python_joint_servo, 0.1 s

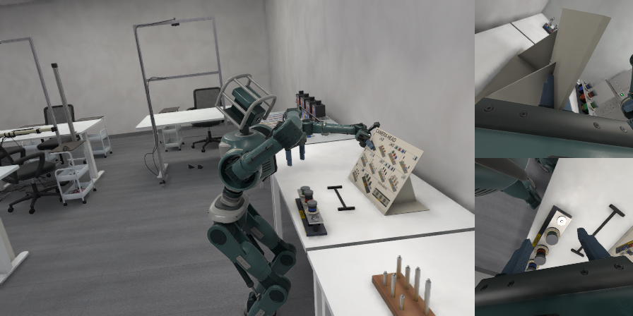R joints 128 23 -87 120 -51 88 -52, 262 -32 217, 1 1 -100, 53 85 1, 80. L joints 89 50 -95 57 -6 70 -61, 610 241 181, 23 -96 -17, -82 -28 50, 3. Torso joints 317. Base. Camera 460 -1490 747, -29 90 -32, 96 27 -11
right.servo_j([2.236, 0.405, -1.524, 2.090, -0.896, 1.528, -0.900])
right.gripper.move(0.080)
left.servo_j([1.561, 0.880, -1.650, 0.996, -0.110, 1.216, -1.057])
left.gripper.move(0.003)
torso.move(0.317)
base.move(0.000, 0.000, 0.000)

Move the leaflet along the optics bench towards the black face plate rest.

right.servo_j([2.236, 0.405, -1.523, 2.089, -0.895, 1.528, -0.901])
left.servo_j([1.563, 0.879, -1.652, 0.994, -0.110, 1.218, -1.050])
left.gripper.move(0.000)
